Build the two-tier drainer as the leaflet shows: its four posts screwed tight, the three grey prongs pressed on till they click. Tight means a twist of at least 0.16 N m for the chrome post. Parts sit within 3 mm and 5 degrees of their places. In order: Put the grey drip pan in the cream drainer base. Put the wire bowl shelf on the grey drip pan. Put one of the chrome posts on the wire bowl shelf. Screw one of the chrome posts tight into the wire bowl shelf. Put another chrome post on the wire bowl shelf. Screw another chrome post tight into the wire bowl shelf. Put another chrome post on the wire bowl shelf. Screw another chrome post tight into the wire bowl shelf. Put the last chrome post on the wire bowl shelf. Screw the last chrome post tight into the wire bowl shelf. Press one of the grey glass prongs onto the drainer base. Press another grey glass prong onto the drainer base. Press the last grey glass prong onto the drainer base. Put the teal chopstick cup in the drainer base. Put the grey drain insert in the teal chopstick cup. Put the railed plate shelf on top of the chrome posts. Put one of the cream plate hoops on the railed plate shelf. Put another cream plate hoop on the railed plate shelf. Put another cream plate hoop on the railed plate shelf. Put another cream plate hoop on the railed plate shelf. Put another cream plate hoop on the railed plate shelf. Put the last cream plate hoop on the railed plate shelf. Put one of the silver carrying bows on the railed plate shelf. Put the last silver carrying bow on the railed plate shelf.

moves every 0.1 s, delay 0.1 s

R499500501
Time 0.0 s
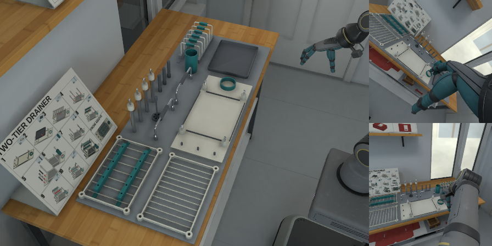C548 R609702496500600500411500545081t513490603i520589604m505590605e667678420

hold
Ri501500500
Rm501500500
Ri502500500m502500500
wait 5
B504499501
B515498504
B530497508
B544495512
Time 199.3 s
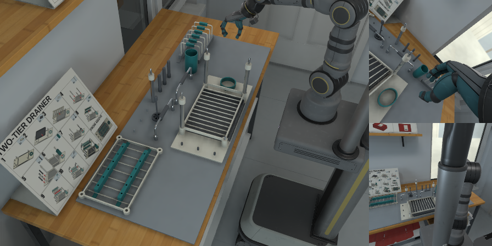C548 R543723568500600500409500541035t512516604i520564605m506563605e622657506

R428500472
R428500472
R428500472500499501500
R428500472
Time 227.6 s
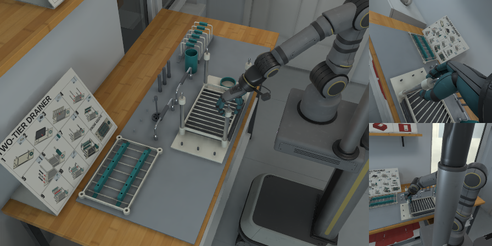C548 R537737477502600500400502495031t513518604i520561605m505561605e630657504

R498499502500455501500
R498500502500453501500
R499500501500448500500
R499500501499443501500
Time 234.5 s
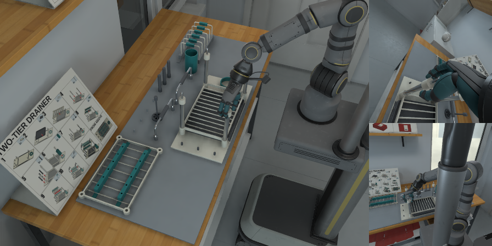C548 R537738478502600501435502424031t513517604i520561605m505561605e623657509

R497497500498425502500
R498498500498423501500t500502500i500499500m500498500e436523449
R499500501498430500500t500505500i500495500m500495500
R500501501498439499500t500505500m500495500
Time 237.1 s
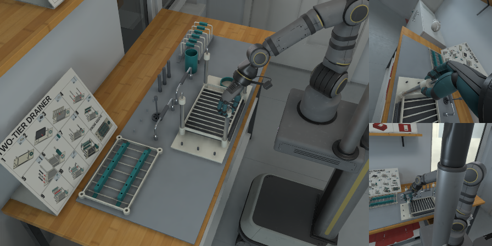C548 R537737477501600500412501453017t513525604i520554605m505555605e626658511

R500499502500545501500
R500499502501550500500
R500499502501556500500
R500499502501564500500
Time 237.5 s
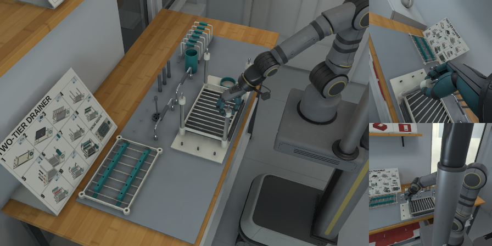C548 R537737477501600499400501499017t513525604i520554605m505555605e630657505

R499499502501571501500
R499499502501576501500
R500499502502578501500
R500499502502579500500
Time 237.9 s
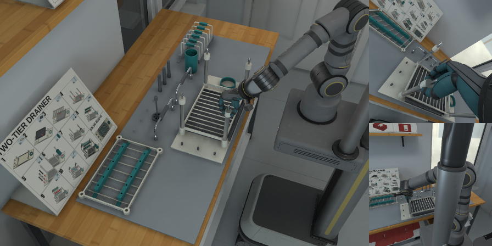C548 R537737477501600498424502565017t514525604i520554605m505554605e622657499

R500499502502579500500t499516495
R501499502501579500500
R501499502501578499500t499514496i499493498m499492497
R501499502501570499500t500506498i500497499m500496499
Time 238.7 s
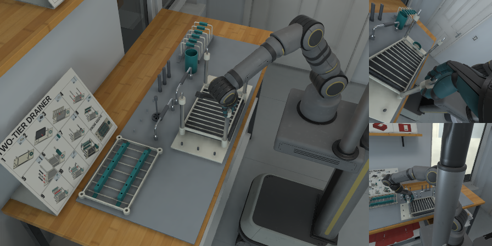C548 R536737477500600499551501586020t513522605i520554605m505555605e590668493

R500499501500479500500t501497500i500504500m500505500
R500500501500458500500t500496500i500504500m500505500
R500499501500442500500
R500499501500431500500i500502500
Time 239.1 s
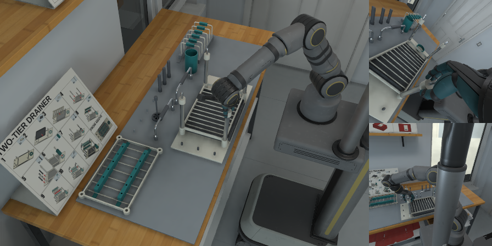C548 R536737477500600499536501593029t513519605i520559605m505560605e591667493

R501499502500425501500
R501499501500422501500
R501499501500422501500
R501499501501422501500
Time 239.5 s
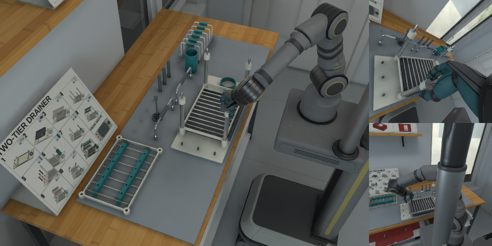C548 R536737477500600498461501592031t513517604i520561605m505561605e606660496

R501499501501422501500
R501499501501425501500
R501499501500430501500
R499498502499438502500
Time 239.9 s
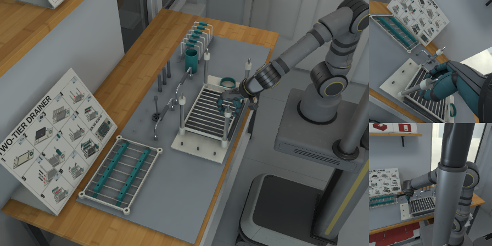C548 R537737477502600500407502536031t513517604i520561605m505561605e625657500

R498497502499445502500
R497497502499451502500
R497498502499455502500
R498499502500455501500
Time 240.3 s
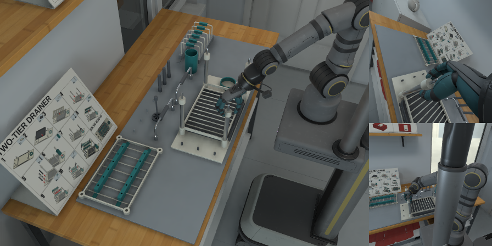C548 R537737477501600500402501479031t513517604i520561605m505561605e630657505

R499500502500454501500e481500516
R499500502500449501500
R499500501499444501500
R498499501499437501500
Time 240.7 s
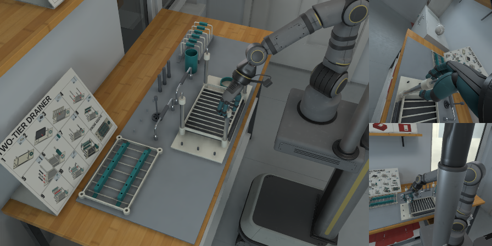C548 R537737477502600501419502441031t513517604i520561605m505561605e625657510

R497497500498430502500
R497497500498426502500
R498498500498424502500t500502500m500498500
R499499501498429500500t500506500i500496500m500495500
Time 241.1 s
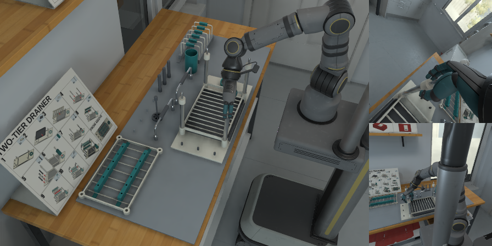C548 R537737477501600501474501403031t513517604i520561605m505561605e612658498

R500501501498438499500m500495500
R501501502499455499500t499505500i500496500m500494500
Rt499504500i500496500m500494500
Rt499499500i500496500m500497500
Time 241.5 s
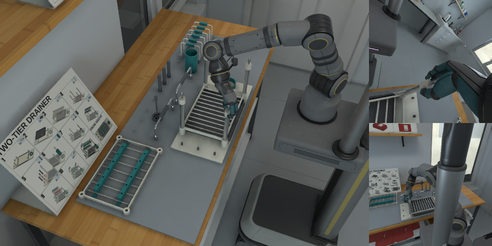C548 R536737477499600500544500410021t513523605i520556605m505555606e596665489

R500500501500496499500i500496500m500500499
Ri500495500
R500500502t500507499i499499500m500496499
Rt501513497i499496499m500492498
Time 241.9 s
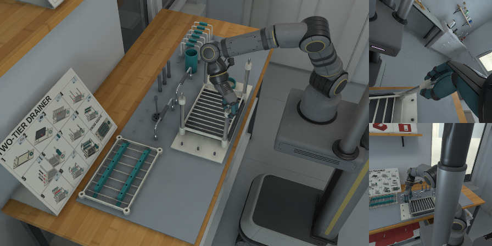C548 R537737477500600500550500413020t513521605i521553606m505555605e594666488

Rt501515496i498494498m500491498
Rt501514496m500492497
R500500501500509500500t502520493i498491496m499489495
R500500501500521500500m499488495
R500500501500537500500t502520493
R500499501500550500500i499491497e537481517
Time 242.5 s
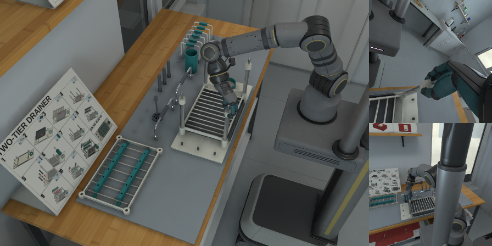C548 R537737477500600500544500410017t513524604i520553605m505553605e595666488

R500499501500555500500
R500499501499555500500t502520493m500488495
R500499502499549500500t502523491i498489496m500487494
R500499502499543500500t502526489i498488496m500485493
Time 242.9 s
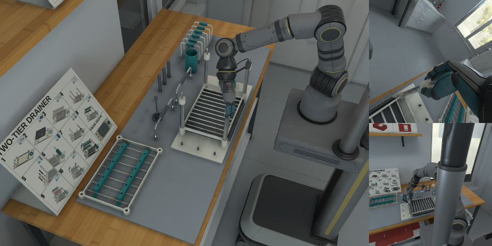C548 R537737477500600500500500400016t513524604i520553605m505553605e607660494

R500499502499537500500t503528488i498487495
R500499501500533500500m499484492
R500499501500530500500
R500499501500529500500t503527489
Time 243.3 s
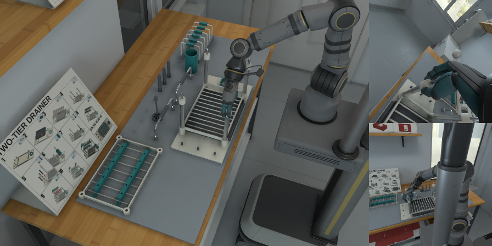C548 R537737477500600499456500410016t513525604i521553605m507554606e617657504

R500499501500528500500
R500499501500528500500
R500499501500528500500
R500499501500529501500
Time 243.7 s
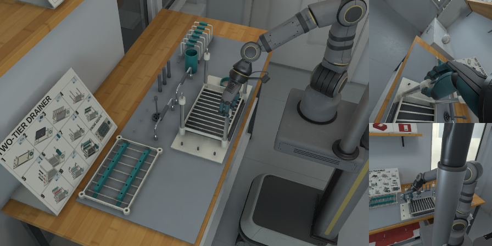C548 R537737477501600500428500430016t512525604i521552605m507554605e623657510

R500499501500529500500
R500499501500529500500
R500499502500528500500
R500499502500528500500t504527488i497488496m497482491
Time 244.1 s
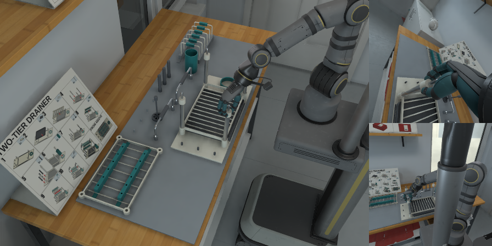C548 R537737477500600499411500455016t512525604i521552605m507554605e627657510

R500499502500529500500
R500499502500529500500
R500499502500529500500
R500499502500529500500
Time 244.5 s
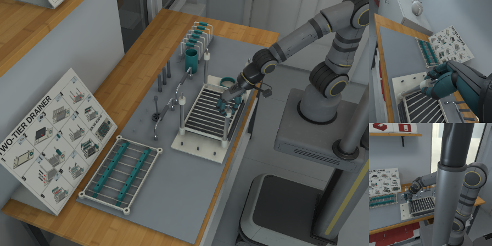C548 R537737477500600500402500483015t513525604i521553605m504554605e630657506

R499499502500523500500
R499499502500515500500
R499499502500508500500
hold
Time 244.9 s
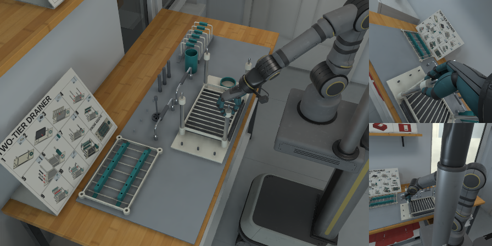C548 R537737477500600500400500507015t511525604i521553605m504554605e630657502

hold
R500499503
Rt507527489m500483492
R500499503500506500500
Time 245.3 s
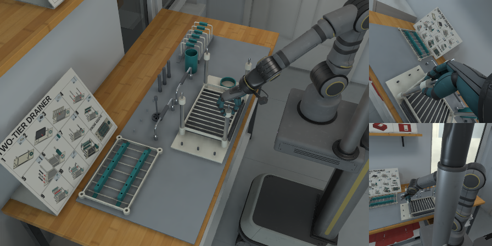C548 R537737477500600500401500510015t511525604i521552605m504554605e630657502

R500499503500514500500
R500499503500521499500
R500499502499525499500
R500499502499522500500
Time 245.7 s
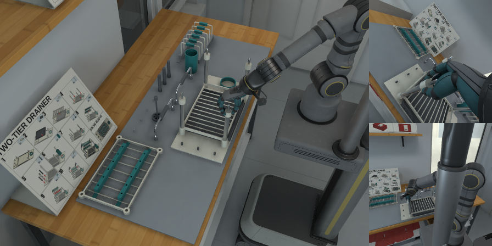C548 R537737477500600500402500520015t511525604i521553605m502552605e629657501

hold
hold
hold
hold
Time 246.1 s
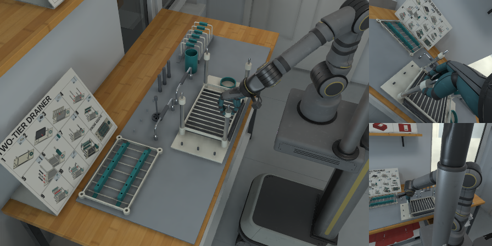C548 R537737477499600499407500537015t510525604i521552605m502552605e627657500

hold
R500499502500510499500t509527488i496487495
R500499502500517499500
R500499502500518499500
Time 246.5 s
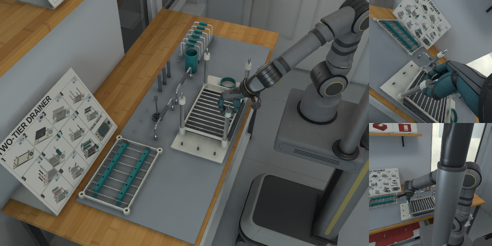C548 R537737477499600499408500539015t510525604i521552605m502553605e627657500

hold
hold
R501499503
hold
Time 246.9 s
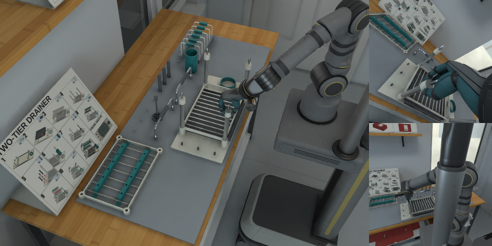C548 R536737477500600499414500552015t509525604i520552605m502553605e624657500

hold
R500499501500500500500t512527488m502484491
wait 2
R500499501
Rt507517494i498492497m500489495
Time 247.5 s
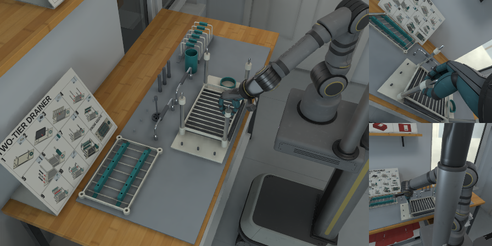C548 R536737477499600500414500551015t509525604i520552605m505553605e623657500

Rt501503500i500499500m500498500
Rt500499500i500501500m500501500
Rt500499500i500501500m500502500
Rt501499500i499502500m500502500
Rt501498500i499502500m500502500
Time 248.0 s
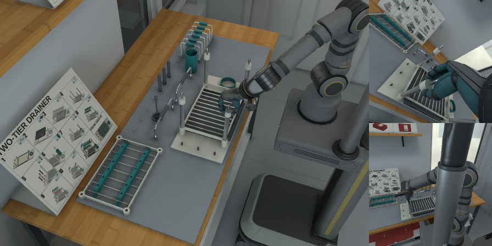C548 R536737477499600500414500552020t509522604i521554605m505556605e623657500

R500500501t502493500i500507500m500507500
Rt502493500i500509500m500508500
Rt502496500i500506500m500505500
Rt502499500m500501500
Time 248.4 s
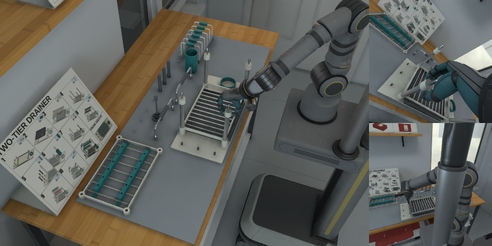C548 R536737477500600500414500552031t510517604i521560605m505561606e623657500

hold
hold
R500485502500501500500t501502500i500498500m500498500
R500469503t501504500m500498499
R498456506t501513498i499494499m500494498
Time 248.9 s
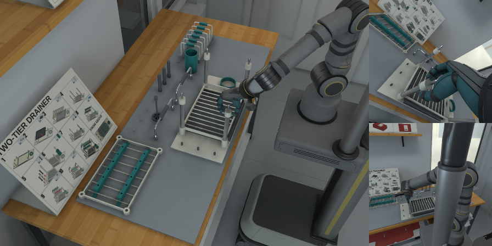C548 R536735477500600500415500552032t513517604i520562605m505562606e624657500

R495452510500500499500t500502500i500498500m500498500
R487458520500499499500t501510498i499494499m500494499
R479467532500497499500t500495501i500501501m501501501
R470480545500496500500
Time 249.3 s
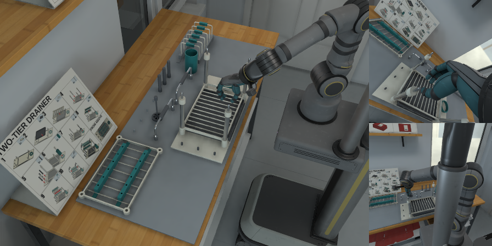C548 R535722480500600500415500552018t513526603i520557605m505557604e628657500

R464490556500496500500m500503501
R460497562500495500500
R458500565500495500500
R457501566500495501500
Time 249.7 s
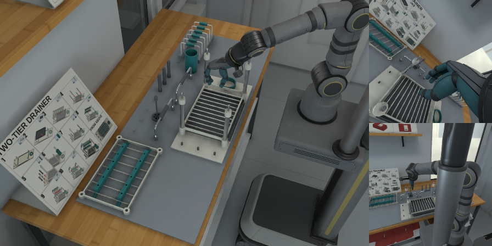C548 R524719495501600499412501548027t513520604i520559606m505559605e625657501

R457501567500495501500
R457501567501495501500
R457502567501495501500
R457503566501495501500
